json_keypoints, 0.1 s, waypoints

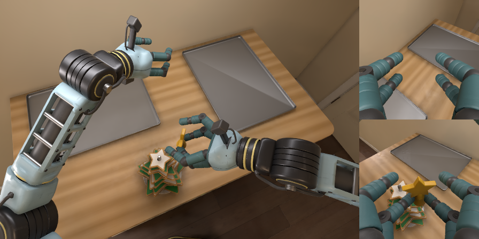R 464 147 249, 27 84 -47, 95 -31 0, 56, tips 19 -36 131, 19 35 131, -19 14 131, -19 -14 132. L 680 234 283, 79 -37 -50, -42 -91 0, 44, tips 19 30 131, 19 -30 131, -19 -34 131, -19 34 131. Base. Camera 302 151 668, 45 1 -89, 9 -100 4
{"right": {"points": [430.9, 45.8, 304.8, 427.9, 158.4, 248.7, 499.8, 134.7, 248.5], "thumb": [18.6, -36.5, 131.0], "index": [18.6, 35.5, 131.4], "middle": [-18.6, 14.1, 131.5], "ring": [-18.6, -13.9, 131.5]}, "left": {"points": [586.0, 277.4, 342.6, 666.7, 204.4, 282.6, 693.8, 262.8, 282.6], "thumb": [18.6, 30.4, 131.1], "index": [18.6, -30.3, 131.0], "middle": [-18.6, -34.0, 131.4], "ring": [-18.6, 34.1, 131.0]}, "base": [0.0, 0.0, 0.000]}

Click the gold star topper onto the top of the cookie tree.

{"right": {"points": [401.9, 91.4, 301.9, 400.6, 204.2, 246.1, 472.4, 179.3, 246.0], "thumb": [18.6, -36.7, 131.0], "index": [18.6, 35.8, 131.5], "middle": [-18.6, -7.8, 121.4], "ring": [-18.6, 7.5, 122.0]}, "left": {"points": [586.7, 277.9, 342.7, 666.6, 204.3, 282.6, 694.1, 262.1, 282.6], "thumb": [18.6, 29.9, 131.1], "index": [18.6, -30.5, 131.0], "middle": [-18.6, -34.4, 130.6], "ring": [-18.6, 35.1, 131.7]}, "base": [-0.3, 0.3, -0.001]}
